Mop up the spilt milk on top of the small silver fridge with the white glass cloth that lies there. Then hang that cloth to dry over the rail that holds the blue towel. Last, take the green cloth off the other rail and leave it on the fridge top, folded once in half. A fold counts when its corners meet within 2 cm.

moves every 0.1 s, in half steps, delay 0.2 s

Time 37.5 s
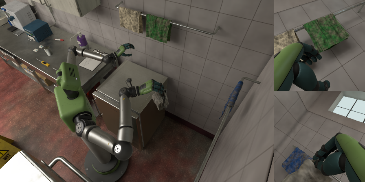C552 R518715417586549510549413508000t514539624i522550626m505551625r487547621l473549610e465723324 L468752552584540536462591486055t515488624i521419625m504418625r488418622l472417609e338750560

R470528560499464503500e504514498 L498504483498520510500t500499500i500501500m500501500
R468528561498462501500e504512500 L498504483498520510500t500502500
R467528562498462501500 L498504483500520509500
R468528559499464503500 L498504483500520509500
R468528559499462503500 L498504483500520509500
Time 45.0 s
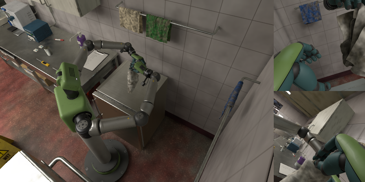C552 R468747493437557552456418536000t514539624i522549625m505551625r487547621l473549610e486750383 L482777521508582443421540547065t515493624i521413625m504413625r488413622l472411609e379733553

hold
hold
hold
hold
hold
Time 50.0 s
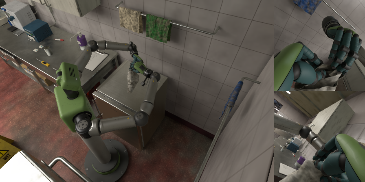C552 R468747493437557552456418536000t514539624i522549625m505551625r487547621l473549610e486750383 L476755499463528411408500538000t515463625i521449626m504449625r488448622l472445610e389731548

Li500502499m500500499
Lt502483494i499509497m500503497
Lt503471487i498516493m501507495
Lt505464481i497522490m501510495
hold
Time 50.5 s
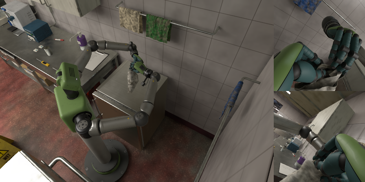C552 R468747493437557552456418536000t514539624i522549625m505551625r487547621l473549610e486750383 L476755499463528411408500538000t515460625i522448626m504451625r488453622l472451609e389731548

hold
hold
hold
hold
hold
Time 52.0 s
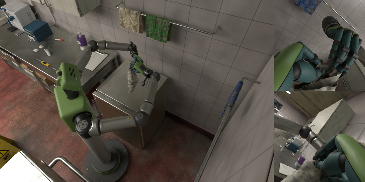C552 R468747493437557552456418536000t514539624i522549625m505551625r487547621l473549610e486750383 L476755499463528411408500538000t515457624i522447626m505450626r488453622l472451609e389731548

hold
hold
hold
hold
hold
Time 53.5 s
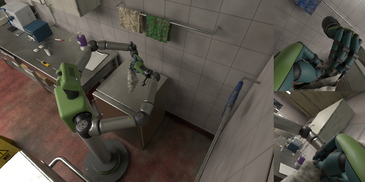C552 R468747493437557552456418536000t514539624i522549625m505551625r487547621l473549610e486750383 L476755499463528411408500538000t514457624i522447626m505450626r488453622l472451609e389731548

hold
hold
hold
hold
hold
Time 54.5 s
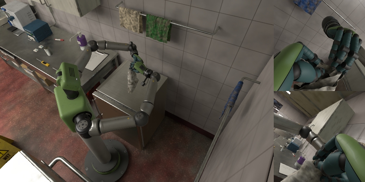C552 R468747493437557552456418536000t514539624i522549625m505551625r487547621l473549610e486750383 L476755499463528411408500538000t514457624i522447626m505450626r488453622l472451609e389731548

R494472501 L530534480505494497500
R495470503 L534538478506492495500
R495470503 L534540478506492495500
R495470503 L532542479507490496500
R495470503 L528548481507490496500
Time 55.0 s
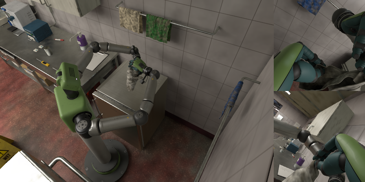C552 R467740493437557552456418536000t514539624i522549625m505551625r487547621l473549610e486747383 L483763494468532411406501534000t514457624i522447626m505450626r488453622l472451609e394733547

R495470503 L521554485507490496500e513512495
R495470503 L515558490507490496500
R494470501 L506560495506490495500
R494470501 L498564501506492495500
R495468503 L491566505507492496500
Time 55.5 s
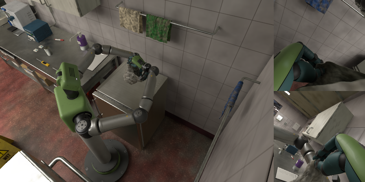C552 R465732494437557552456418536000t514539624i522549625m505551625r487547621l473549610e485743384 L490777490477539411403503526000t514457624i522447626m505450626r488453622l472451609e398737545

R495470503 L489564505507492496500
R492472502 L489562505507492496500
R494472501 L489554505505492497500
R496476502 L491542505505494497500
R498486501 L496522502
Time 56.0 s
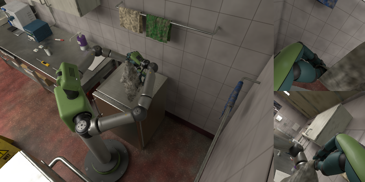C552 R463724494437557552456418536000t514539624i522549625m505551625r487547621l473549610e484738385 L488795492486545412402505518000t514457624i522447626m505450626r488453622l472451609e395745548

L500508500
hold
L500500500
hold
R500500500
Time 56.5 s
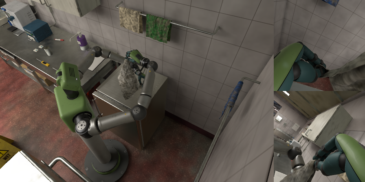C552 R463722495437557552456418536000t514539624i522549625m505551625r487547621l473549610e484737386 L488799492488547412402506517000t514457624i522447626m505450626r488453622l472451609e394747549

hold
hold
hold
hold
hold
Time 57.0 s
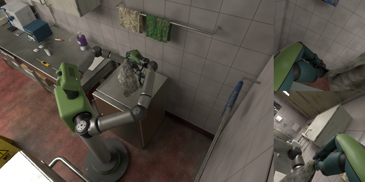C552 R463722495437557552456418536000t514539624i522549625m505551625r487547621l473549610e484737386 L488799492488547412402506517000t514457624i522447626m505450626r488453622l472451609e394747549

hold
hold
hold
hold
hold
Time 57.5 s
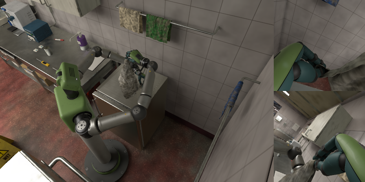C552 R463722495437557552456418536000t514539624i522549625m505551625r487547621l473549610e484737386 L488799492488547412402506517000t514457624i522447626m505450626r488453622l472451609e394747549

hold
hold
hold
hold
hold
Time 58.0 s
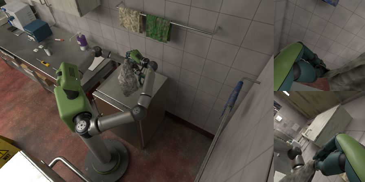C552 R463722495437557552456418536000t514539624i522549625m505551625r487547621l473549610e484737386 L488799492488547412402506517000t514457624i522447626m505450626r488453622l472451609e394747549

hold
hold
hold
hold
hold
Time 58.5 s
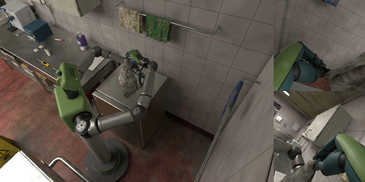C552 R463722495437557552456418536000t514539624i522549625m505551625r487547621l473549610e484737386 L488799492488547412402506517000t514457624i522447626m505450626r488453622l472451609e394747549

hold
hold
hold
hold
hold
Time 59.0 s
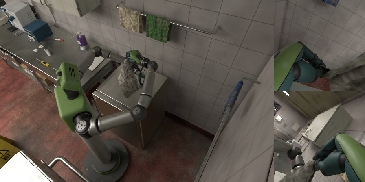C552 R463722495437557552456418536000t514539624i522549625m505551625r487547621l473549610e484737386 L488799492488547412402506517000t514457624i522447626m505450626r488453622l472451609e394747549

hold
hold
hold
hold
hold
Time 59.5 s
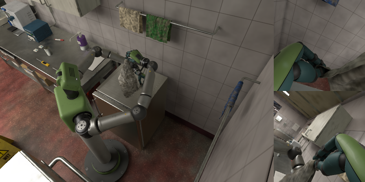C552 R463722495437557552456418536000t514539624i522549625m505551625r487547621l473549610e484737386 L488799492488547412402506517000t514457624i522448626m505450626r488453622l472451609e394747549

hold
hold
hold
hold
hold
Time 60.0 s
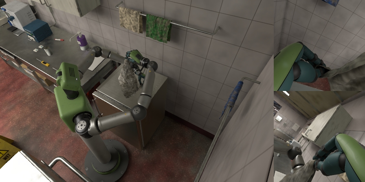C552 R463722495437557552456418536000t514539624i522549625m505551625r487547621l473549610e484737386 L488799492488547412402506517000t514457624i522448626m505450626r488453622l472451609e394747549

hold
hold
hold
hold
hold
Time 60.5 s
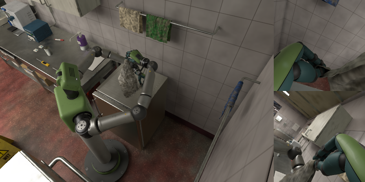C552 R463722495437557552456418536000t514539624i522549625m505551625r487547621l473549610e484737386 L488799492488547412402506517000t514457624i522448626m505450626r488453622l472451609e394747549

hold
hold
Lt504480490i498512495m499502497r499493501l498494502
Lt501505499i499490501m498490499r498479502l497482503
Lt501527501i500475500m499473500r499472500l499472501
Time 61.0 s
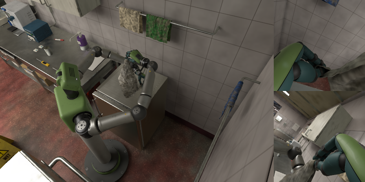C552 R463722495437557552456418536000t514539624i522549625m505551625r487547621l473549610e484737386 L488799492488547412402506517000t514457624i522448626m505450626r488453622l472451609e394747549

Lt500532502i499476500m500473501r500473500
Lt500526501i499484499m500482500r501486498l503484498
Lt500510500i499492499m500492500r501494499l502492498
Li500497499
Lm500499500
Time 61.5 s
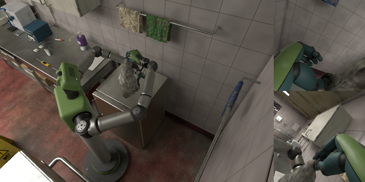C552 R463722495437557552456418536000t514539624i522549625m505551625r487547621l473549610e484737386 L488799492488547412402506517049t515486624i521423626m504422625r487421622l472420610e394747549

Lt500499500
hold
hold
hold
hold
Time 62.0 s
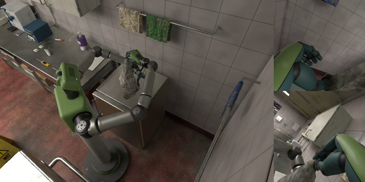C552 R463722495437557552456418536000t514539624i522549625m505551625r487547621l473549610e484737386 L488799492488547412402506517050t515486625i521421626m504421625r487421622l472418609e394747549

L499498503
L501492515503498496500
L500484531510494493500
R504498495502506499500 L501474554516490487500
R510496488503512501500 L501466572520486483500
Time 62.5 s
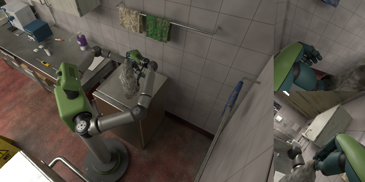C552 R463722495437557552456418536000t514539624i522549625m505551625r487547621l473549610e484737386 L488798494490548413401508516050t515486625i521421626m504421625r487421622l472418609e393747550

R519492481505520502500 L499460572524484481500
R527490477508528503500 L496460567526484480500
R530490471508534503500 L492462554527484479500
R532490470508536503500 L488464542527484479500
R532488470508534503500 L485466532525482478500
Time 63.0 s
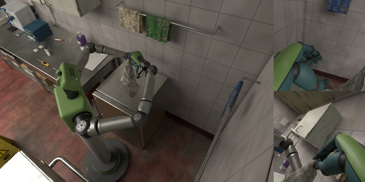C552 R468720491447554565464416540000t514539624i522549625m505551625r487547621l473549610e485738376 L488789513511566425403522505050t515486625i521421626m504421625r487421622l472418609e382739554

R530488471508534503500 L486468530525482478500
R531488473508536503500 L486468530526484480500
R530488471508536503500 L485468528527484479500
R532488470508536503500 L485470528527484477500
R532486470510536502500 L486468530525484478500
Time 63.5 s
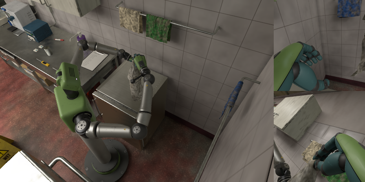C552 R478716484471547583480412543000t514539624i522550625m505551625r487547621l473549610e484739357 L485780522536577447409541497050t515486625i521421626m504421625r487421622l472418609e367734557

R530484467510536502500 L488470529525484478500
R531482464510536502500 L487470527525482478500
R530478458509536500500 L486472525525482478500
R531474455507536501500 L490472525525484478500
R532472452507536501500 L494476523525484478500
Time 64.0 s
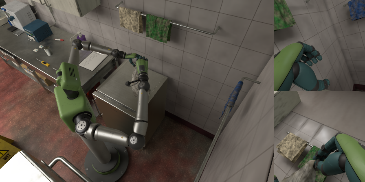C552 R488711475501539592496408539000t514539624i522550625m505551625r487547621l473549610e481741342 L482771531560576474421561496050t515486625i521421626m504421625r487421622l472418609e355732558

R532468448508536498500 L496476522524484476500
R531464442508536498500 L497478520523484475500
R532460439507536496500 L498480519523484475500
R531458434507536496500 L499480516523484475500
R532456432507536496500 L503480514523484475500
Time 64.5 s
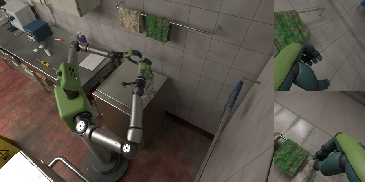C552 R497702460532531589507405531000t514539624i522550625m505551625r487547621l473549610e473735329 L481764539578563501437578500050t515486625i521421626m504421625r487421622l472418609e348738559

R530452428508536494500 L505482513522484473500e513514503
R531450425508536494500 L506484512522484473500
R531450425506536495500 L510486511520486474500
R531448425506536495500 L512486510522486473500
R532448423506536495500e476488479 L513486511521486471500
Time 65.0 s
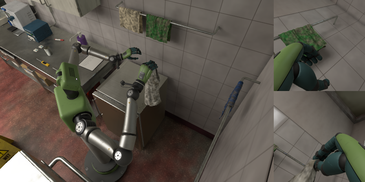C552 R507689440562523575511403521000t514539624i522550625m505551625r487547621l473549610e465731319 L483758543589539524457590510050t515486625i521421626m504421625r487421622l472418609e350743560

R531448421506536495500 L512488510521486471500
R530446422506536495500 L512486510519486472500
R528446423505534493500 L514486511520484474500e546508497
R528448423505532493500 L513488511522484473500e548506493
R527448421505532493500 L513488511521486471500
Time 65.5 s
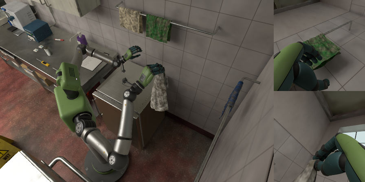C552 R517673416586515549511401511000t514539624i522550625m505551625r487547621l473549610e458728313 L486752547590506543482595525050t515486625i521421626m504421625r487421622l472418609e362748560

R524448425504530491500 L513486511519486472500
R522448424504528491500e489492492 L515486512521484471500
R520450425504528491500e487492493 L515486512522484473500
R519448423503528489500e491494496 L515486512522486473500
R519450427503524492500 L514486511519486472500
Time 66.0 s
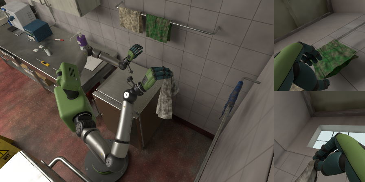C552 R524660395596507526506400504000t514539624i522550625m505551625r487547621l473549610e456727311 L489748550582475552501591541050t515486625i521421626m504421625r487421622l472418609e372751558

R516450426503524492500 L514486511519486472500
R513450426502524490500 L515486512520486474500
R513450426502522490500 L514486513518486475500
R513452428502520490500e492492497 L511490508513490482500e540506482
R512450427499522489500 L507494505510492488500
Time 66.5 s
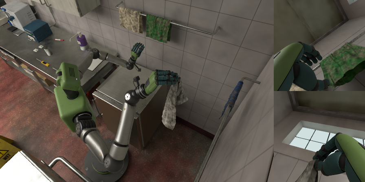C552 R529644372600497501497400501000t514539624i522550625m505551625r487547621l473549610e454726310 L493742554562444554518578560050t515486625i521421626m504421625r487421622l472418609e388757553

R509450426499522489500 L502494504505496493500
R510452427502520490500
R508452428502518490500
R509452426499518489500
R511452425499520489500e496484506
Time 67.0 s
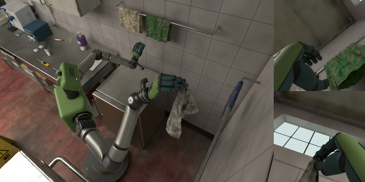C552 R532632353598489484489401502000t514539624i522550625m505551625r487547621l473549610e453724310 L493741554557438553520574564050t515486625i521421626m504421625r487421622l472418609e392757551

R510452427500520491500e497480508
R507452431500518491500e502480513
R510454432502518490500e503480514
R508464446500516491500
R506474463499512494500
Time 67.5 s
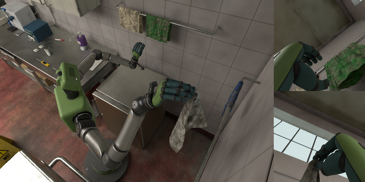C552 R534618332592481467481402505000t514539624i522550625m505551625r487547621l473549610e453720312 L493741555557438554520574564050t515486625i521421626m504421625r487421622l472418609e392757551

R502488481
hold
hold
hold
R502500499
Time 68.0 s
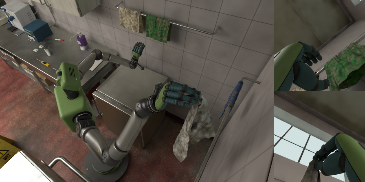C552 R535613325589477461478403507000t514539624i522550625m505551625r487547621l473549610e454717315 L493741555557438554520574564050t515486625i521421626m504421625r487421622l472418609e392757551

hold
hold
hold
hold
hold
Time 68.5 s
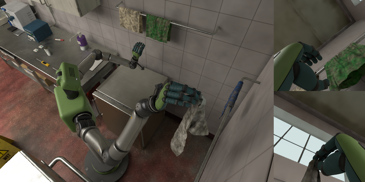C552 R535613325589477461478403507000t514539624i522550625m505551625r487547621l473549610e454717315 L493741555557438554520574564050t515486625i521421626m504421625r487421622l472418609e392757551

hold
hold
hold
hold
hold
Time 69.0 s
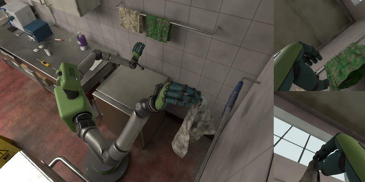C552 R535613325589477461478403507000t514539624i522550625m505551625r487547621l473549610e454717315 L493741555557438554520574564050t515486625i521421626m504421625r487421622l472418609e392757551

hold
hold
hold
hold
hold
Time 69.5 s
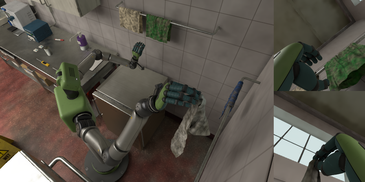C552 R535613325589477461478403507000t514539624i522550625m505551625r487547621l473549610e454717315 L493741555557438554520574564050t515486625i521421626m504421625r487421622l472418609e392757551

hold
hold
hold
hold
hold
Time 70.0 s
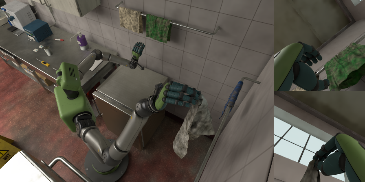C552 R535613325589477461478403507000t514539624i522550625m505551625r487547621l473549610e454717315 L493741555557438554520574564050t515486625i521421626m504421625r487421622l472418609e392757551

hold
hold
hold
hold
hold
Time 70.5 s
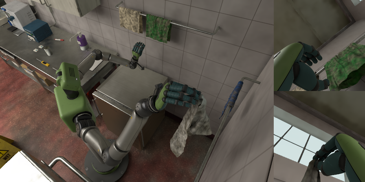C552 R535613325589477461478403507000t514539624i522550625m505551625r487547621l473549610e454717315 L493741555557438554520574564050t515486625i521421626m504421625r487421622l472418609e392757551

hold
hold
hold
hold
hold
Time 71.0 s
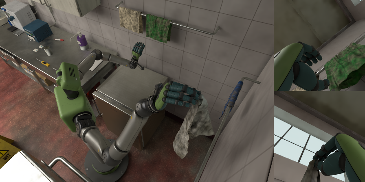C552 R535613325589477461478403507000t514539624i522550625m505551625r487547621l473549610e454717315 L493741555557438554520574564050t515486625i521421626m504421625r487421622l472418609e392757551

hold
hold
hold
hold
hold
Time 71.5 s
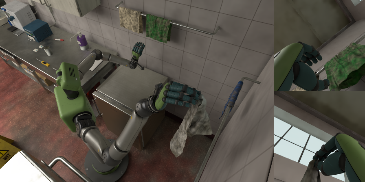C552 R535613325589477461478403507000t514539624i522550625m505551625r487547621l473549610e454717315 L493741555557438554520574564050t515486625i521421626m504421625r487421622l472418609e392757551

hold
hold
hold
hold
hold
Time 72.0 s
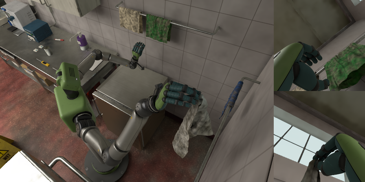C552 R535613325589477461478403507000t514539624i522550625m505551625r487547621l473549610e454717315 L493741555557438554520574564050t515486625i521421626m504421625r487421622l472418609e392757551

hold
hold
hold
hold
hold
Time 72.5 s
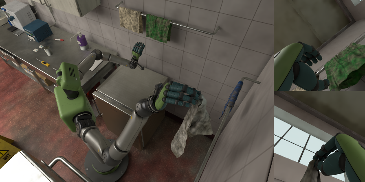C552 R535613325589477461478403507000t514539624i522550625m505551625r487547621l473549610e454717315 L493741555557438554520574564050t515486625i521421626m504421625r487421622l472418609e392757551

hold
hold
hold
hold
hold
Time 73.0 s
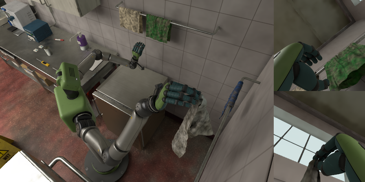C552 R535613325589477461478403507000t514539624i522550625m505551625r487547621l473549610e454717315 L493741555557438554520574564050t515486625i521421626m504421625r487421622l472418609e392757551

hold
hold
hold
hold
hold
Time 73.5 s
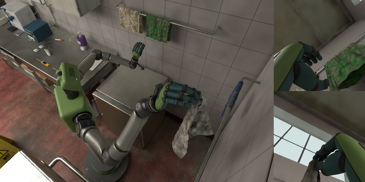C552 R535613325589477461478403507000t514539624i522550625m505551625r487547621l473549610e454717315 L493741555557438554520574564050t515486625i521421626m504421625r487421622l472418609e392757551

hold
hold
hold
hold
hold
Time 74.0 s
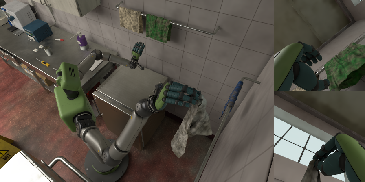C552 R535613325589477461478403507000t514539624i522550625m505551625r487547621l473549610e454717315 L493741555557438554520574564050t515486625i521421626m504421625r487421622l472418609e392757551

hold
R509500486500504500500
R518502473500506500500
R525502465500508500500
R528502459500510500500
